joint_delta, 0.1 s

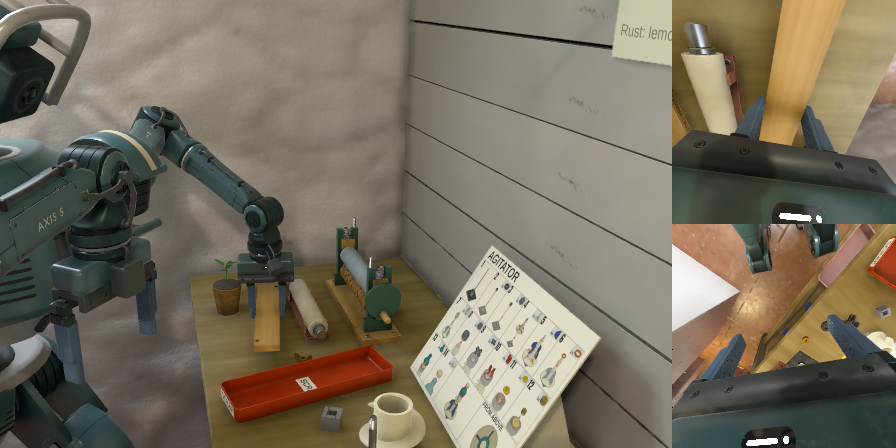R joints 105 27 -79 126 111 -96 102, 282 -58 275, 0 0 -100, 0 100 0, 110. L joints 78 123 -109 129 76 -64 128, 166 483 49, 0 1 -100, -87 -50 -1, 47. Torso joints 248. Base. Camera 809 -575 675, -40 86 -33, 91 42 1

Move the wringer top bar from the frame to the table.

R501500501500501499500500 L504488474494484513506490 B500500500
